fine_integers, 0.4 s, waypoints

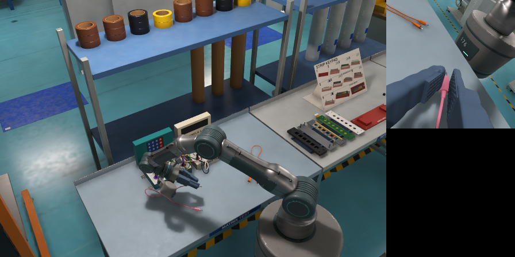R 455 206 106, -62 -63 -46, -77 62 18, 10. Base. Camera -483 817 1347, 65 -42 -63, -57 -82 -3
45476,20605,10605,9923,-18222,3684,1026,0,0,0

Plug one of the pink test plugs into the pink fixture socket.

51297,20253,16605,6842,-22230,494,0,10,13,0
